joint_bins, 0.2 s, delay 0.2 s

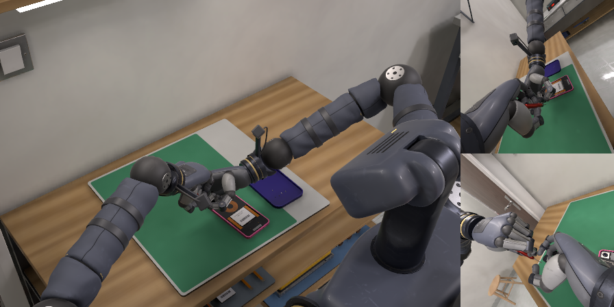R joints 105 41 -128 109 47 20 130, 472 21 919, -43 88 -20, 90 40 -17, 10, tips 17 29 106, 18 65 108, 6 44 74, -10 40 66, -22 39 60. L joints 91 42 -82 110 99 -53 -10, 483 24 934, 7 -13 -99, -23 96 -14, 0, tips 17 -37 107, 18 -57 108, 6 -44 66, -10 -42 60, -22 -41 54. Torso joints 562. Base. Camera -147 547 1796, 54 -52 -66, -68 -73 2

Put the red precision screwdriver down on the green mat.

128 127 130 129 129 126 128 27 128 128 128 128 128 128 128 128 128 128 128 128 128 128 128 128 128 128 128 128 128 128 0 128 128 128 128 128 128 128 128 128 128 128 128 128 128 128 128 128 128 128
